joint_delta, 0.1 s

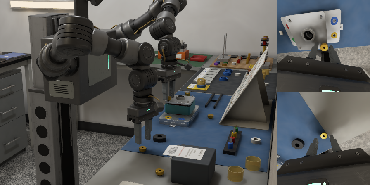R joints 125 44 -128 119 -67 15 -2, 462 -331 50, 0 0 -100, -31 -95 0, 39. L joints 126 1 -114 108 -58 28 0, 442 17 102, 0 0 -100, -30 -95 -1, 35. Torso joints 578. Base. Camera 908 -1486 566, -36 89 -28, 93 37 0

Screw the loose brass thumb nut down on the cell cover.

R500499500500500500500500 L474509535494454490797500 B500500500
